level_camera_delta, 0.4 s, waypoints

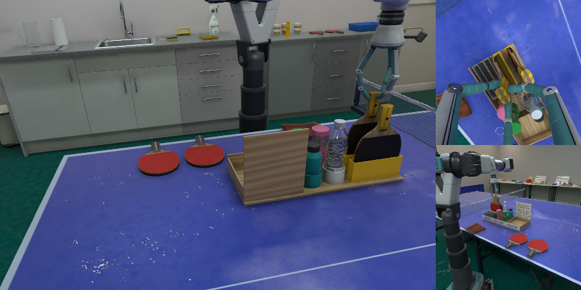R 461 311 920, 0 100 -2, -73 -1 -68, 21, tips 0 -23 199, 3 2 194, -21 12 199. Base. Camera 576, -2 44 90, 100 4 0

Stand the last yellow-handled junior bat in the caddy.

R501523502499500500486t500501500i500500500m502498500 B500500500
